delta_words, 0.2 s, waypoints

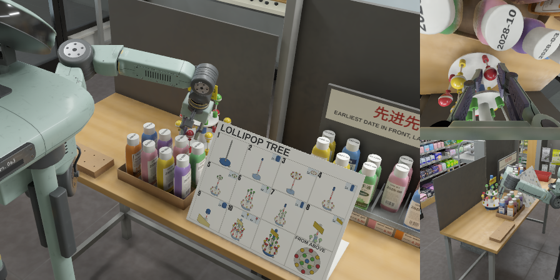R -28 816 1273, -15 93 33, -94 -24 25, 31. Base. Camera 946, 2 55 83, 100 -4 0

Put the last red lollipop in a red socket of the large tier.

R up 5 near 1 B500500500
